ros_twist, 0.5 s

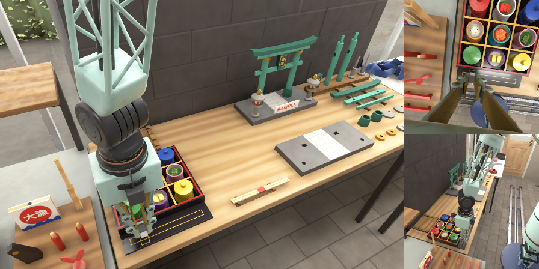R 326 -607 864, 0 -1 -100, -100 -1 0, 17. Base. Camera 349 -229 1468, -33 -68 -66, -90 43 1

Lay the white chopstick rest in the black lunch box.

twist: {linear: {x: 0.002, y: -0.001, z: -0.036}, angular: {x: 0.00, y: 0.00, z: 0.00}}
gripper: {position: 0.010}
cmd_vel: {linear: {x: 0.000, y: 0.000}, angular: {z: 0.000}}
